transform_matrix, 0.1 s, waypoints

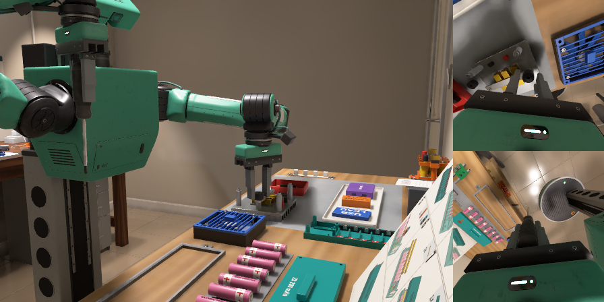R 333 -327 304, -1 0 -100, -95 32 1, 29. L 539 18 61, 0 0 -100, -51 -86 0, 35. Base. Camera 877 -852 309, -43 89 -15, 90 44 -1
right matrix: -0.315 -0.949 -0.011 0.333 -0.949 0.315 -0.004 -0.327 0.008 0.009 -1.000 0.304; gripper: 0.029
left matrix: 0.858 -0.513 0.005 0.539 -0.513 -0.858 -0.003 0.018 0.005 0.000 -1.000 0.061; gripper: 0.035
base: 0.000 0.000 0.000

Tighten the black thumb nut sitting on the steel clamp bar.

right matrix: -0.311 -0.950 -0.010 0.333 -0.950 0.311 0.002 -0.327 0.002 0.010 -1.000 0.305; gripper: 0.000
left matrix: 1.000 -0.024 -0.002 0.540 -0.024 -1.000 -0.005 0.018 -0.002 0.005 -1.000 0.062
